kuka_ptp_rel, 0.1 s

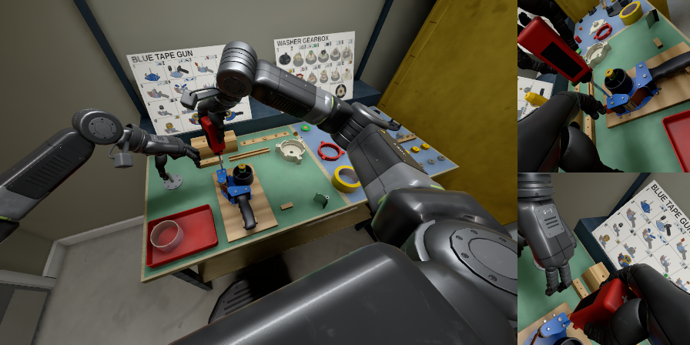R joints 77 31 -60 106 60 -88 41, 496 -68 244, -2 1 -100, 91 41 -1, 35, tips 21 20 124, 25 71 125, 7 69 125, -10 43 56, -22 42 51. L joints 73 34 -68 93 91 -69 -26, 480 59 157, 0 0 -100, -20 98 0, 84, tips 15 3 124, 23 -96 125, 6 -97 125, -10 -40 66, -22 -39 59. Torso joints 352. Base. Head -22 51. Camera 68 -28 578, 58 -24 -78, -38 -93 0

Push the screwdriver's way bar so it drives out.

R: PTP_REL {A1 -0.02, A2 0.02, A3 0.00, A4 0.00, A5 0.07, A6 0.06, A7 -0.22}
R: GRIP(19.9)
L: GRIP(84.0)
